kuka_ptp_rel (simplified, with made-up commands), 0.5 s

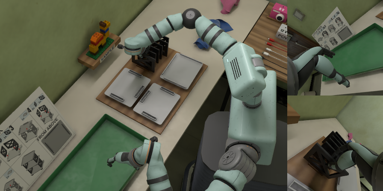R joints 102 60 -104 78 -141 128 -79, 555 -380 120, -2 -8 -100, -34 -94 8, 13, tips 13 26 105, 18 52 105, 3 52 105. L joints 51 75 -13 126 105 -115 89, 483 285 245, 0 0 -100, -100 0 0, 81, tips 13 10 103, 18 -89 104, 3 -90 105. Torso joints 193. Base. Camera 308 810 1478, 11 -57 -82, -98 -21 1

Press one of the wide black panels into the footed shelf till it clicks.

R: PTP_REL {A1 0.21, A2 0.23, A3 -0.08, A4 0.31, A5 0.00, A6 0.14, A7 -0.04}
R: GRIP(13.2)
